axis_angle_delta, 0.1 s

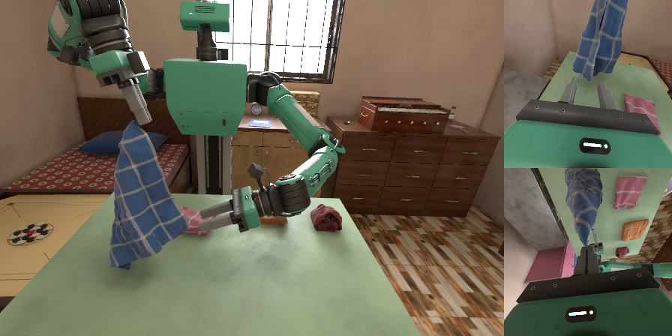R 731 -31 1186, 0 31 -95, -100 -1 0, 2. L 738 83 956, 10 -95 -31, -99 -10 -1, 40. Base. Camera 1265 176 1320, -92 2 -40, 0 100 4

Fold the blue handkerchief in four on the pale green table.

right position: 0.0 0.0 0.0; gripper: 0.0
left position: 0.0 -0.4 -0.2
base: 0.0 0.0 0.0
